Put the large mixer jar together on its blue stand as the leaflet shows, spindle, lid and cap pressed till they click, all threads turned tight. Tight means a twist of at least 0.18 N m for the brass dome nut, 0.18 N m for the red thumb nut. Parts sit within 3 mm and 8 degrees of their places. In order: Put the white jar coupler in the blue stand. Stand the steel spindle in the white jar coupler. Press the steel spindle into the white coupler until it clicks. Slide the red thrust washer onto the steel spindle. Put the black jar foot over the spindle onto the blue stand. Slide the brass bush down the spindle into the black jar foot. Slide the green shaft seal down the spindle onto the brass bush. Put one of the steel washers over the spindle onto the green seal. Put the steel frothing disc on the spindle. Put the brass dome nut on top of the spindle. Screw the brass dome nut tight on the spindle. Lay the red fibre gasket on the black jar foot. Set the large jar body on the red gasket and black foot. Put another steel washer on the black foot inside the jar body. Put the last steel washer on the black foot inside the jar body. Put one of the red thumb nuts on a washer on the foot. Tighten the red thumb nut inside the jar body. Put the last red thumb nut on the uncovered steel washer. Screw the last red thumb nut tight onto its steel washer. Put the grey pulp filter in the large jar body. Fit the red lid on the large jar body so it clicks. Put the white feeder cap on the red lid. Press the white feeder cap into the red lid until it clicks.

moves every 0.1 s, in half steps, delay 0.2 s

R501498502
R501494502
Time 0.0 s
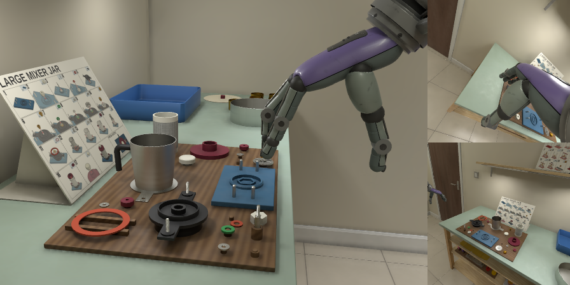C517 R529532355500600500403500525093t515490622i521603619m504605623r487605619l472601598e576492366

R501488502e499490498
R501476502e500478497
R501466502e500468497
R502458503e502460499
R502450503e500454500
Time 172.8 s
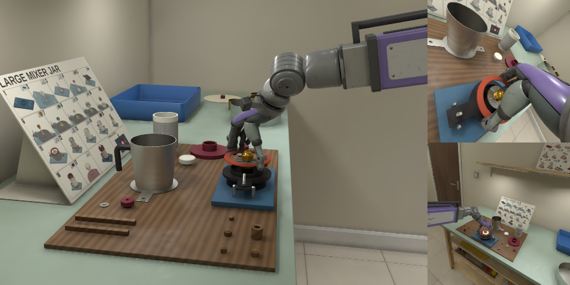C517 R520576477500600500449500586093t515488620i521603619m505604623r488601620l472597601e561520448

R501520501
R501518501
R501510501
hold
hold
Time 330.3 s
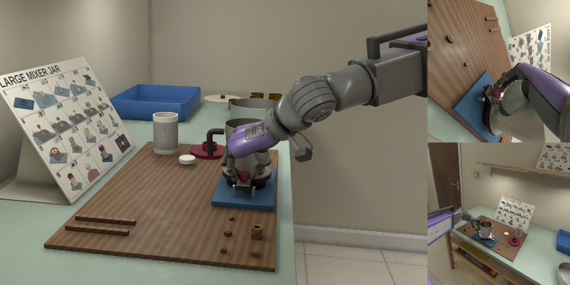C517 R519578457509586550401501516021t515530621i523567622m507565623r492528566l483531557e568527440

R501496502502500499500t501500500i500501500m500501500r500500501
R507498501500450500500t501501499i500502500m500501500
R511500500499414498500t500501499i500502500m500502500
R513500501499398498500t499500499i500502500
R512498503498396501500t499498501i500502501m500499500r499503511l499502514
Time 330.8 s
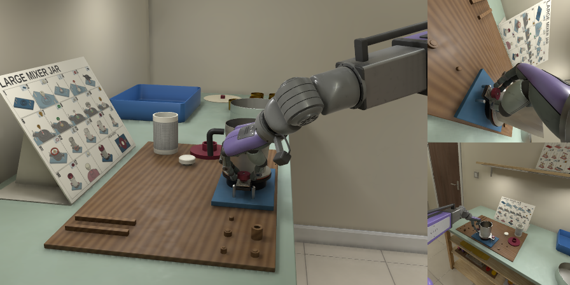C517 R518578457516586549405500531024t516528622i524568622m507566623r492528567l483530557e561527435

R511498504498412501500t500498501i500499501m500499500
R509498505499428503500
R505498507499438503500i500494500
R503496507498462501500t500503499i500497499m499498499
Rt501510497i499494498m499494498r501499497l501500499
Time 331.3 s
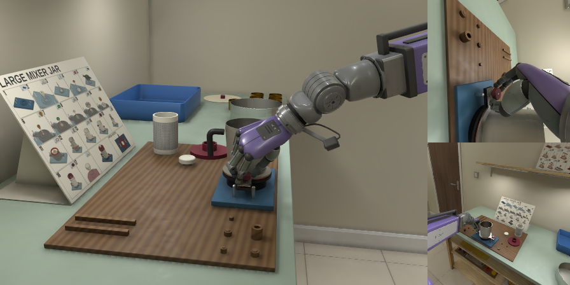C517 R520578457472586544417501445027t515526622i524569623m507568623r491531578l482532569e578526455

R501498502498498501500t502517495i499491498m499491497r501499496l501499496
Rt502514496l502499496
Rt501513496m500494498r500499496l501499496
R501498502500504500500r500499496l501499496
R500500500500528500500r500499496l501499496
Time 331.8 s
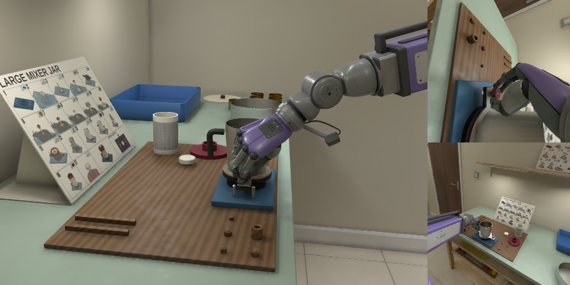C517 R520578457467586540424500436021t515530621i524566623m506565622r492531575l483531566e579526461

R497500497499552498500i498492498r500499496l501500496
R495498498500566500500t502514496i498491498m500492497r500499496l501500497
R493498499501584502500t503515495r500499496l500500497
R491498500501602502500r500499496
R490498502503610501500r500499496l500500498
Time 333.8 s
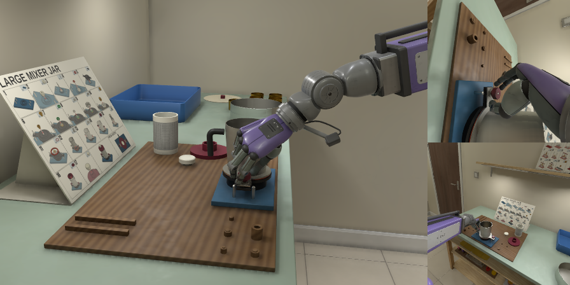C517 R520578457467586540423501436035t515523621i524573623m506573623r491531576l482531567e579526460

Rl500501502
Rt500501500i500498500m500499500
R501498502t500505500i500494500m500496500
Rt500506500i500493500m500495500
Ri500493500m500495500
Rt500505500i500497500m500495500
Rt500505500i500499500m500495500
Rt501505498i500494499m500498499r500499499l501500500
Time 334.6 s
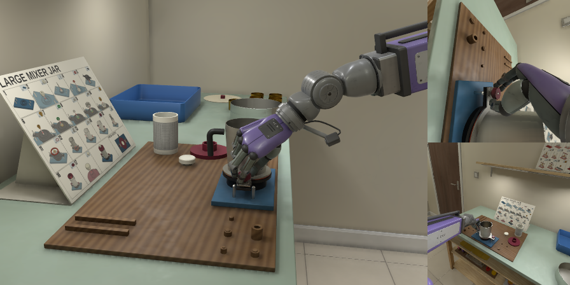C517 R520578457467586540423501436027t515527622i523568623m506569623r491532578l482532570e579526461

Rt501510496i499491498m500496498r500499496l501500497
R501498502500502500500t501512495i499490498m500495497l502499496
R500498500500520500500t501513496m500494498r500499496
R499498498500546500500i499490498r500499496l501499496
R497498499500560500500r500499496l501499496
R493498499500578500500t502515496i498489498m499493498r500499496l501499496
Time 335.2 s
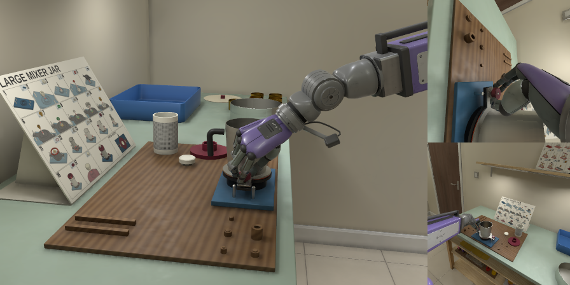C517 R520578457472586543417501445021t515530622i524566623m506566622r492531575l483531566e579526459

R491498500500600500500t503517494i498488497m499492497r500499496l501500496
R490498502503608501500t503518494r500499496l501500497
R491498504503608501500t503517494
R495496502503576501500t501508498i498495499m500497499r500500499
R498496501502528499500t499500500i499500500m500501500r500501502l500500502
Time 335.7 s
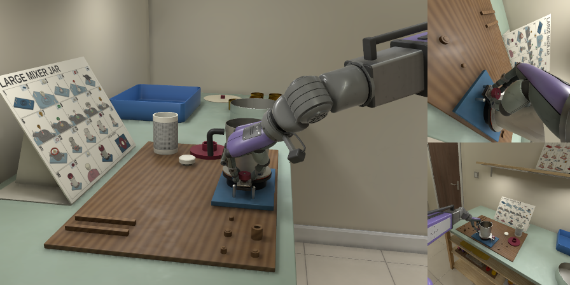C517 R519578457513586549403500525020t514529622i525565623m506565622r492529569l484530560e566527438

R504498500501478497500t500499500i500501500
R509500500499432498500i500501500m500501500
R513500501500406500500t500500499i500501500m500501500
R513498501500394500500t500499500i500502500m500502500
R512498501498400501500t501508498i499494499m501498499r499501506l499502509
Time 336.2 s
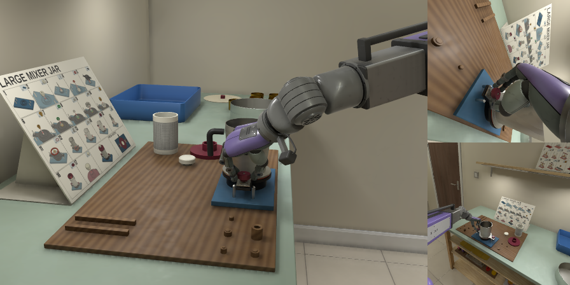C517 R519578457509586551401501516024t515527622i525567623m506566623r492530571l483530561e563527436

R509498505496418502500t502515496i498490498m500494498r500500502l499502506
R508498508498430501500t502520494i498488498m500490497r500500497l500501500
R505496507499446503500t502518494r500499496
R502496504499472503500i498488497r500499496l501500496
Rt501516494r500499496l501500496
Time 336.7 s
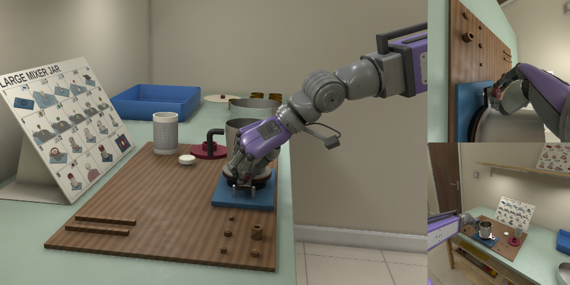C517 R520578457474586544416502446021t515530622i524566623m506566622r492530574l482531566e579526457

Rt500511496i498491498m500495498r500499496
R501496502498500501500r500499496l501500496
Rr500500496
R501498502500512500500r500500496l500500498
R497500499500538500500
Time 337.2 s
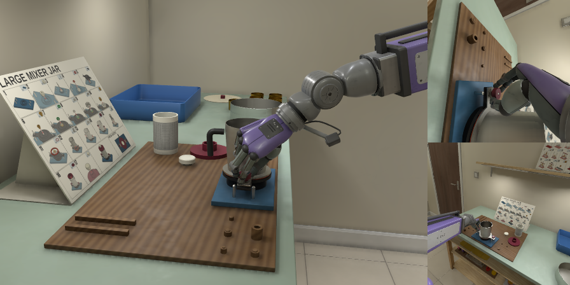C517 R520578457467586540423501436021t516530622i524566623m506566622r492529568l483531559e579526461

R497500497500556500500
R495498498500572500500i499492498r500500497
R492496501500592500500t501513496i499492498m500494498
R490496502501606502500t501515496i499491498m500493498
R490496502503608501500t502516495i499490498m500492498
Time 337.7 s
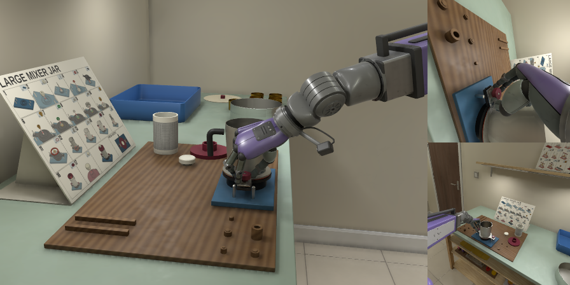C517 R519578457490586550402501478021t514530621i524566623m506566622r492528565l483531557e576526450

R493498503503588501500t501510497i499494499m500495499r500500499
R497498503t500502500i499499500m500499500r499500500
R503498503499494498500t500500499i499501500m500501500r500500501
R507500501499446498500t500500499i500502500r500501500
R512500501500412500500t500500499m500501500r500500499
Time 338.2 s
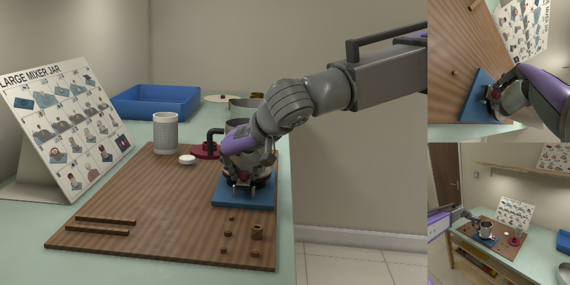C517 R518578457522586546410500544023t514528622i524566623m507567623r492528564l483531557e557527432

R513500501500394500500t500499500i500501500m500502500r500500499
R514500502497396499500t501499501i499498500m499500500r499503513l499501514
R511498504498414501500t501505499i499495499m500496499r499502512l499501513
R507496506499428503500t502512497i499492499m500492498r499501506l500501507
R505496507497442503500t502518494i499490498m500491497r500499496l501500497
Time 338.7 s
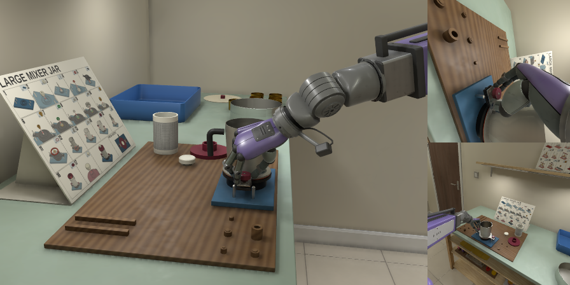C517 R520578457484586549406502465026t515527622i524568623m506568623r492530572l482531564e575526448

R502496505497466503500r500499496l502500496
R502496504i499490498m499490497r500499496l502500496
Rr500499496l501500496
Rr500499496
Rr500499496l501500496
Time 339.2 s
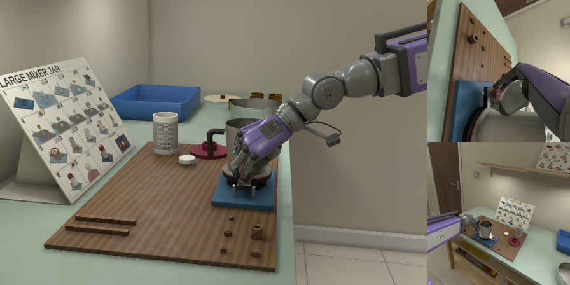C517 R520578457467586540423500436020t516530621i524565623m506565623r492529571l483531562e580526461

R501498502500508500500m500492497r500499496l501500496
R500498500499532498500
R497498497499554498500t501516495r500500496
R495498498500568500500
R493498499501588502500
R489496500503606501500
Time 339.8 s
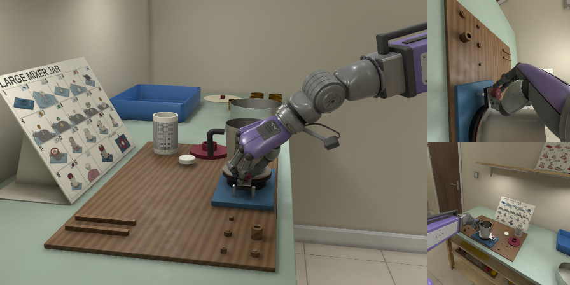C517 R520578457478586545411501454020t515530621i524565623m506565623r492528566l484531557e578526454

R488496503503608501500
R493496503503594501500t501511496i498493498m500494497
R497496503502552499500t500503499i499498499m500498499r500500499
R501498502502504499500t500499500i500501500m500501500r500500501
R507500501500456500500r499500500
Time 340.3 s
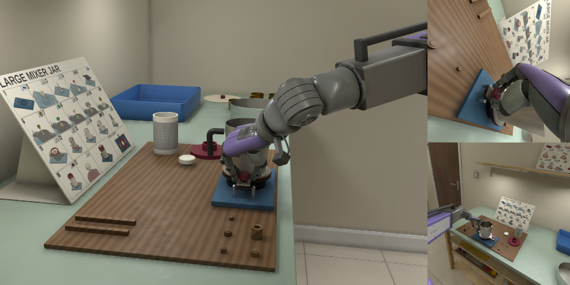C517 R519578457520586547408500540020t515530621i524565623m506565623r492528565l484531556e559527434

R511500500499418498500i500501500m500501500r500500499
R513498501499396498500t500500499i500501500m500501500r500500499
R514498502498394501500t500497500i500503500m500504500
R512498503498408501500t500494500i500507500m500506500r500500503l500500502
R509498505498426501500t500495501i499506500m500505500r500501506l499500509
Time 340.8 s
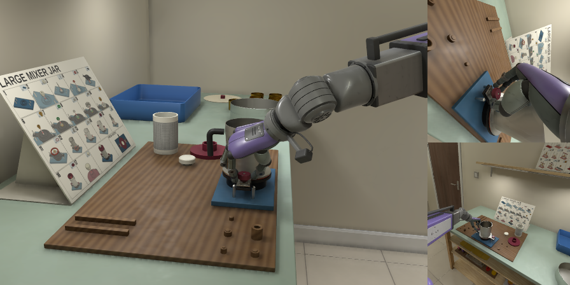C517 R519578457499585552400502495024t515528621i525568623m506567623r492528565l484531556e571527443

R505496507497438503500i499503500l499500506
R501496506497462503500r499503507l499501509
R500496504i500499500r499502505l500501505
Rr499502505l500501504
Rr500501503l500501502
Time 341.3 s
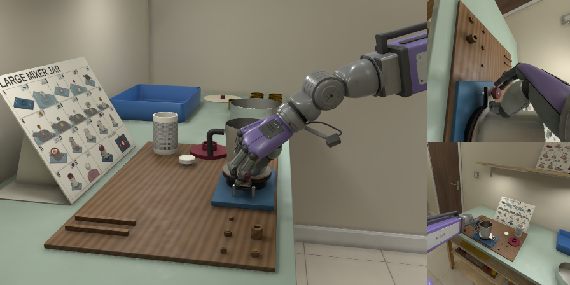C517 R520578457468586540423501437036t515522622i524574623m506573623r492529572l482531564e579526460

Rl500501502
hold
Rt500502500i500497500m500498500l500500503
Rt500506500i500494500m500495500
R500498500500502500500i500493500m500495500
Rt500505500i500493500m500495500
R501498502t500505500i500496500m500495500
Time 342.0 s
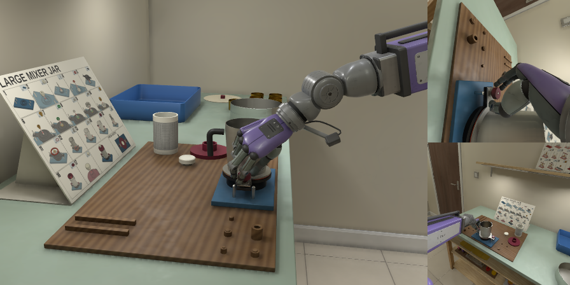C517 R520578457467586540423500436031t515524622i524570623m506571623r491531578l482532570e579526461

Rt500501500m500499500
Rt501506498i499494499m500497499r500499498l501500499
Rt501512495i499491498m500495497r500499496l501499496
R501500502500504500500t501516494i498489498m500492497l502499496
R500500500500526500500r500499496l502499496
R497500499500552500500t501516495i498488498m500492498r500499496l502500496
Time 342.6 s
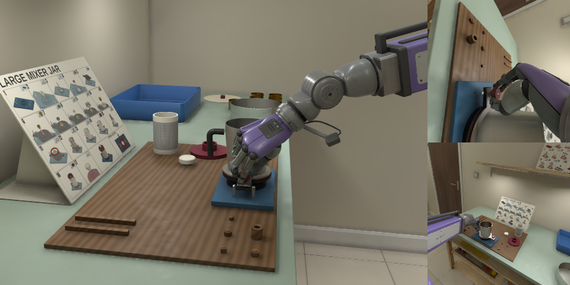C517 R520578457468586540423500437022t515529622i524566623m506566623r491531577l482532569e579526460

R495498498500566500500t502517494i498488497m500491497r500499496l501499496
R493498499500584500500t503517494m500492497r500499496l501499496
R490498502500602500500r500499496l500499496
R490498502503608501500r500499496
R491498504503600501500t502515495i499491498m500494498
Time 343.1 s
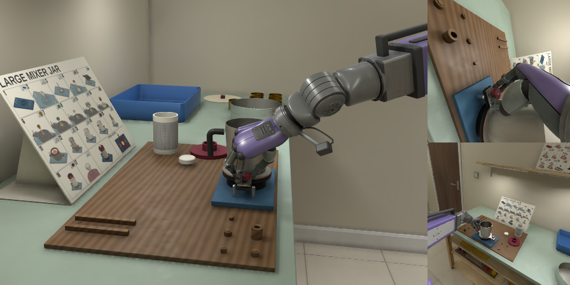C517 R519578457491586550402501481020t514530622i524565623m506565622r492529572l484530562e574526447

R495498504502562499500t501506498i499497499m500498499r500500501l500500501
R501498502501514497500t499500500i500501500m500501500r500501502
R506500499501464497500t500499500
R511500500500424500500i500501500m500501500
R513498501498400501500m500501500
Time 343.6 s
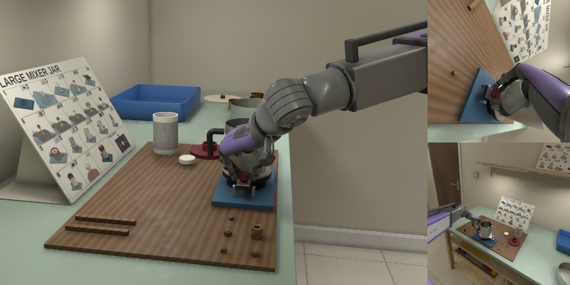C517 R518578457523586546411500545022t515528622i524566623m506566622r492529570l483530560e557527433

R514498502497392499500t501503500i499497500m500499500r499502507l499502510
R512498503498402501500t501510498i499493499m500496499r499501505l499502509
R509498505499420503500t502516495i498490498m499492497r500500499l500501503
R505498507499434503500t501518494i498489497m499491497l501500497
R502496505499460503500i498488497m500491497
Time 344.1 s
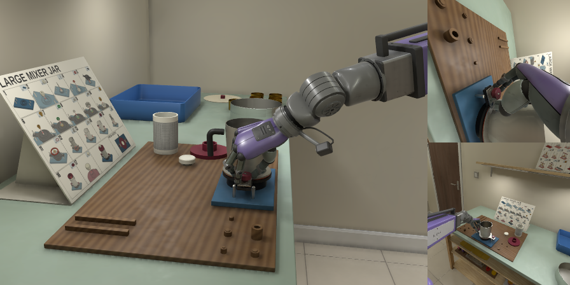C517 R520578457483586548407502464023t515529622i524567623m506567623r491531576l483531567e577526451

Rr500499496l501500496
R501496502498496501500t501514495i499490498m500493498r500499496l501500496
Rt500512496i499491498m500495498r500499496l501500496
Rr500499496l501500496
R500498500498504501500r500499496
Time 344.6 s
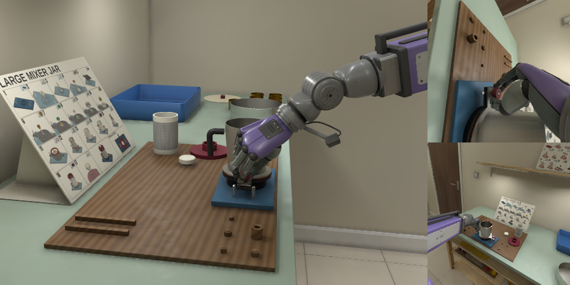C517 R520578457468585540423501437021t515530622i524566623m506565622r492529571l483531562e579526460

R499500498499524498500r500500496l500500498
R499500498499548498500
R497498497500562500500t501513496m499494498r500500497
R493496499501580502500t502515495i499491498m499492497r500500497
R489496500501600502500t503517494i499490498m499491497
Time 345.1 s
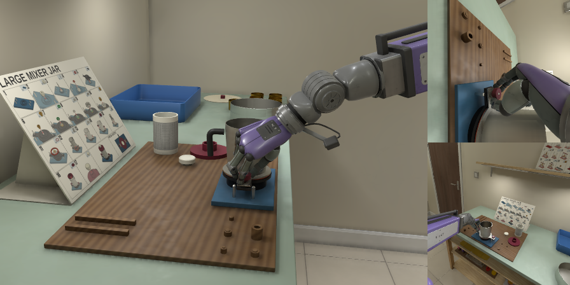C517 R520578457476586545413501451021t514530622i524566623m507566622r492529566l483531557e578526455

R490496502501608502500t503518494
R491498504503602501500t502515495i498491498m500493498
R495498502502566499500t501506498i499496499m500497499r500500499
R501496502501520497500t500499500i500501500m500501500r500500501
R507498501499468498500r500500501
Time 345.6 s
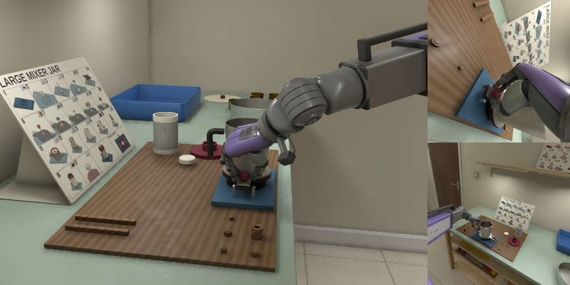C517 R519578457518586548407500536021t514529622i524565623m506565622r492528565l483531557e560527434

R509500500500426500500i500501500m500501500r499500500
R513498501500402500500t500500499i500501500m500501500r500500499
R514500502499394498500t501500500i499499499r499502510l499501510
R512500503498404501500t501503500i499497500m500499500r499503512l499502514
R509498505496422502500t502510498i499493499m500495499r499502508l500501510
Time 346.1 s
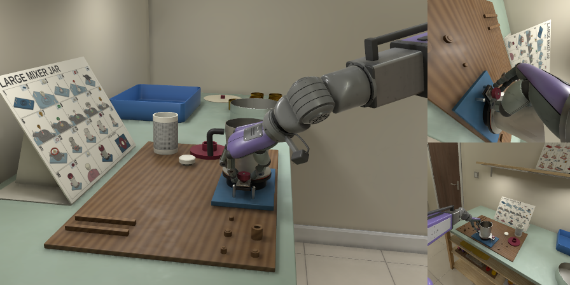C517 R519578457501585552400501501025t514528622i524568623m506567623r492528566l483531557e570527441

R507496506496434502500t502517495i499490498m500492497r500500497l501500500
R502496505499456503500t502517494i499490497m500491497r500499496
R502494504499482503500t501517494i498490498m500491497r500499496l501499496
R501496502498496501500i498490498r500499496l501500496
Rr500499496l501500496
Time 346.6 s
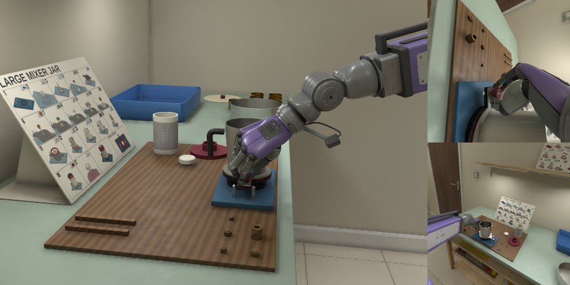C517 R520578457469586541422501438020t515530621i524566623m506566622r491530574l483531565e579526460

Rr500499496l501500496
R501498502500502500500r500499496l501500496
R500500500500522500500
R499500498500546500500r500500496l500500498
R497498497500560500500
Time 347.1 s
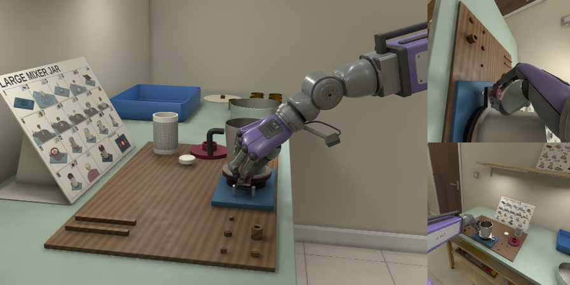C517 R520578457468586540422501437020t515531621i524566623m506566622r492529570l483531560e579526460

R493496499500578500500
R491496500501600502500r500500497
R489496500501608502500
R491496504501604502500t502515495i499491498m500492497
R495496502502570499500t501507498i499496499m500497499r500500499
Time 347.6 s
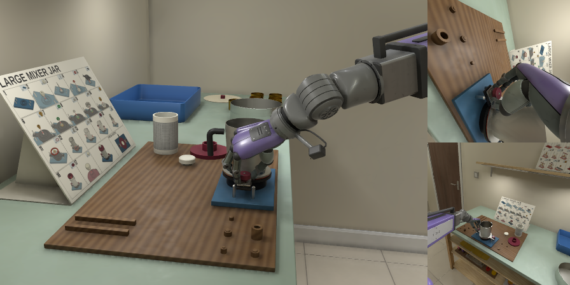C517 R519578457499586551400501496020t514531621i524565623m506566623r492528566l483531557e571527443

R499498503502524499500t501500500i500501500m500501500r500500501
R505500502500472500500t501500500
R509500500500430500500t500500499i500501500m500501500
R513498501499404498500t499500499i500501500m500501500
R513498501499394498500t499499500i500502500m500502500
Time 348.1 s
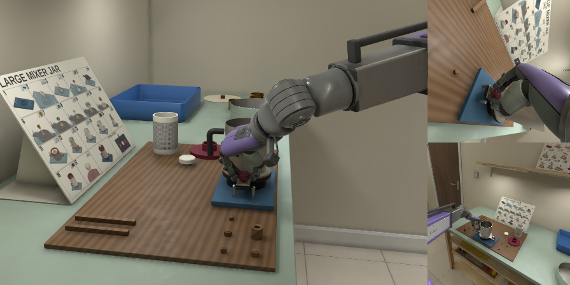C517 R519578457519586548407500537024t515528622i524567623m506567623r492528566l483531557e559527434

R512498503498402501500t500495500i499506500m500505500r500500502l500500502
R509498505497420503500m500506500r500500503
R507498506498432501500t500496500i500503500m500504500r499503506l499501506
R503496507499454503500m500501500r500502506l500500508
R500496504497480503500m500499500r500502508l500501509
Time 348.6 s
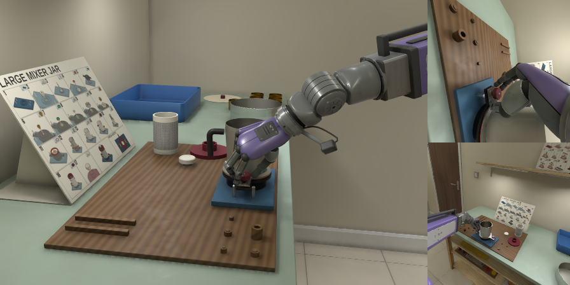C517 R520578457481586548408502460030t514526621i524571623m506571623r492528567l483531558e578526454

R501498502498494501500r500500505l500501507
Rr500501503l499501505
hold
hold
R501498502500502500500t501501501i500496500m500498500
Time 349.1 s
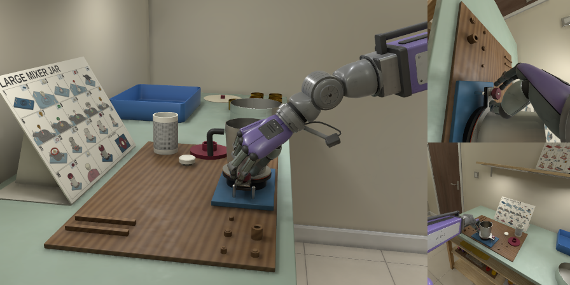C517 R520578457468586540423501436035t514523621i524573623m506573623r492531578l482532569e579526460

Rt501505501i500493500m500495500
Rt501504500i500493500
R501498502t500505500i500493500m500495500
Rt500505500i499498500m500495500
Rm500495500
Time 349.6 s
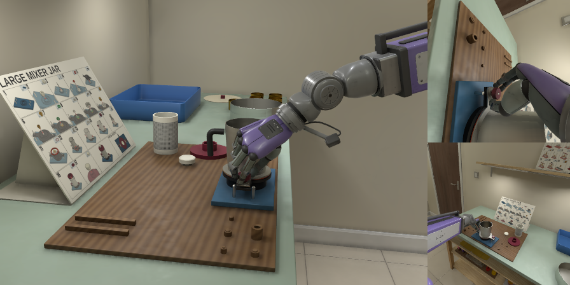C517 R520578457468586541422501437026t515527622i524567623m506568623r492531578l482532570e579526460

Rt500502499i499495499m500498499
R501498502498506501500t501508497i499491499m500496498r500499497l501500498
R500500500500528500500t501512496i499489498m500494497r500499496l502499496
R497500499499550498500t501514495m500493497r500499496
R496498500500564500500t502515495i498489498m500492497r500499496l502500496
R494498501501582502500t503517494r500499496l502500496
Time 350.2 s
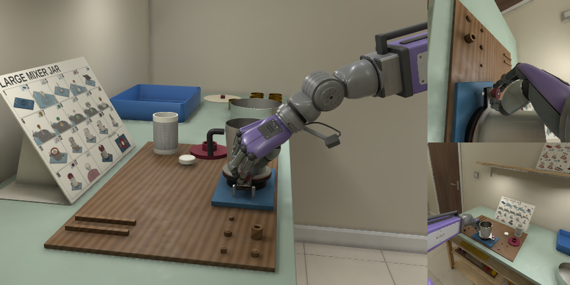C517 R520578457470586541420500441022t515529622i524566623m506566623r492531577l482532569e579526458

R490498502501602502500r500499496
R489496505501608502500r500499496l501499496
R491496504502600499500t502514495i498491498m499494498
R497498503502560499500t501506498i499497499m500498499r499500500l500500501
R501498502502514499500t500501500i500501500m500501500r500501502
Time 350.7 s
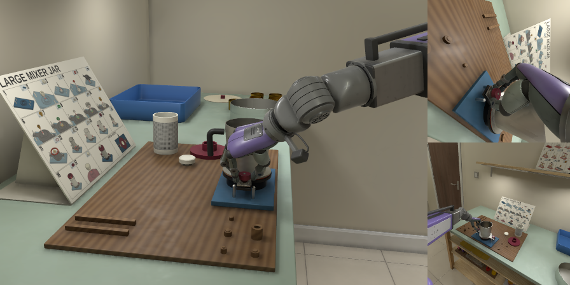C517 R519578457511586550402500521020t515529622i524564623m507565622r492529571l484531562e564527437

R507498501500464500500t501500500
R509500500500424500500t500499500i500501500m500501500
R513500501499400498500i500501500m500501500
R514500502497392499500t500501500i499497500m500500501r499501506l499502508
R512498503498406501500t500501500m500496501
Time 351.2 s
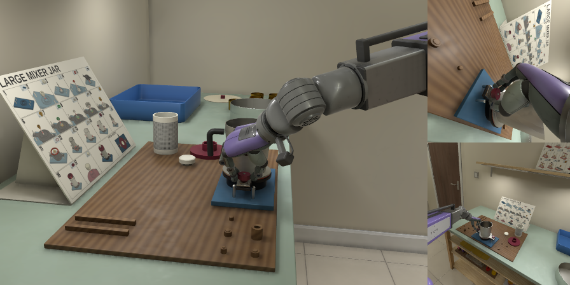C517 R519578457515586549404500528024t515527622i524566623m507567622r492530572l484531562e565527437

R509496505499424503500t501507498i499494499m500498499r499501504
R505496507497434503500t501513496i499490498m499494497r500499497l500500499
R502494505497458503500t502518494i498488497m499492496l501499496
R502494504
Rr500499496l501499496
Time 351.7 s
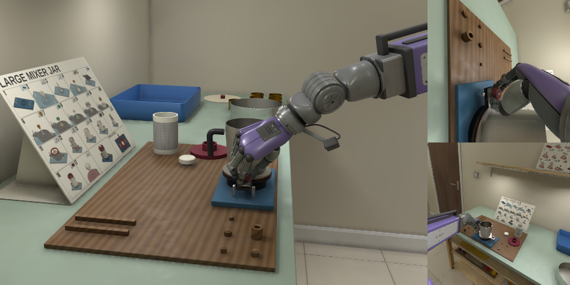C517 R520578457474586545415502447022t515529622i524566623m507566623r491531578l482532569e579526458

Ri499489498r500499496l501500496
Rt501517495r500499496l501500496
R501498502500502500500r500499496l501500496
R500498500500524500500r500499496l501500496
R497498499500550500500t501517494r500499496l500500497
